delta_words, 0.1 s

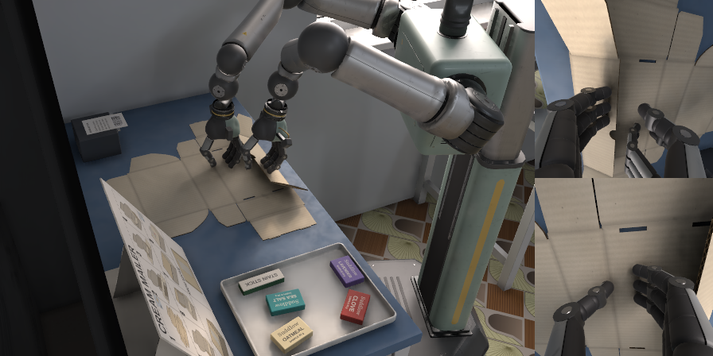R -114 999 1330, -6 100 -2, 91 7 42, 26, tips 0 -23 145, 23 20 146, 0 20 146, -23 20 146. L -9 964 1268, -25 96 -12, -87 -28 -40, 37, tips 0 29 145, 23 -25 145, 0 -26 145, -23 -26 145. Base. Camera 1820, 1 62 78, 100 -1 0

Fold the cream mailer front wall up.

R right 2 down 14 tipaway 0 open 7t500500500i500505502m500508502r500513503 L left 10 down 19 near 7 tipnear 1 ccw 1 tipleft 2 open 3t500500500i500495504m500497504r500503502 B500500500
